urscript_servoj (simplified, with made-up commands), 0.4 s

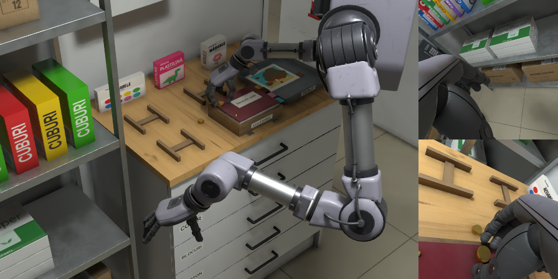R joints -8 29 94 44 -52 -27, 422 -405 76, -1 -2 -100, 92 39 -1, 30, tips 15 24 125, 22 69 125, 5 69 125, -11 40 66, -27 38 59. L joints -20 23 123 14 -65 14, 381 348 179, 0 0 -100, -100 0 0, 96, tips 15 12 123, 26 -105 124, 5 -106 125, -16 -106 122, -40 -102 103. Torso joints 781. Base. Camera 66 1365 1239, 18 -79 -59, -98 -22 0
right: servoj([-0.1447, 0.5082, 1.6395, 0.7611, -0.8992, -0.4672])
right: rq_move(176)
right: set_thumb([0.015, 0.024, 0.125])
right: set_index([0.022, 0.069, 0.125])
right: set_middle([0.005, 0.069, 0.125])
right: set_ring([-0.011, 0.040, 0.066])
right: set_little([-0.027, 0.038, 0.059])
left: servoj([-0.3456, 0.4027, 2.1466, 0.2407, -1.1291, 0.2385])
left: rq_move(0)
left: set_thumb([0.015, 0.012, 0.123])
left: set_index([0.026, -0.105, 0.124])
left: set_middle([0.005, -0.106, 0.125])
left: set_ring([-0.016, -0.106, 0.122])
left: set_little([-0.040, -0.102, 0.103])
set_torso([0.781])
set_base([0.000, 0.000, 0.0000])

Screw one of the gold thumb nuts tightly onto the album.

right: servoj([0.1638, 0.5462, 1.2971, 1.1859, -1.4341, -1.5109])
right: rq_move(175)
right: set_index([0.023, 0.068, 0.125])
right: set_middle([0.005, 0.070, 0.125])
right: set_ring([-0.011, 0.041, 0.066])
right: set_little([-0.027, 0.038, 0.058])
set_base([0.000, 0.000, -0.0001])
